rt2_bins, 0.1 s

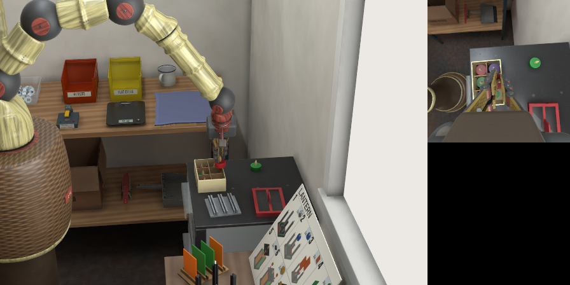R 640 284 101, -7 39 -92, 98 20 1, 8. Camera 864 -1671 1255, -11 86 -49, 99 12 0

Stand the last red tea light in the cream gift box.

0 126 127 128 128 129 131 239
